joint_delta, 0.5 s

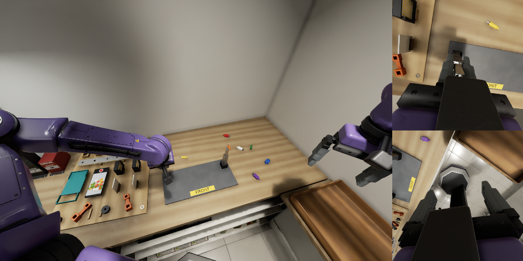R joints 157 63 47 115 80 120 -158, 408 -289 357, 0 0 -100, -34 -94 0, 94. L joints 131 54 40 132 -82 -80 127, 438 239 140, 30 17 -94, 48 -88 -1, 20. Torso joints 822. Base. Camera 132 18 682, 71 17 -69, 23 -97 0

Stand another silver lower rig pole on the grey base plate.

R500501500500500500500500 L497494504499503504503480 B500500500
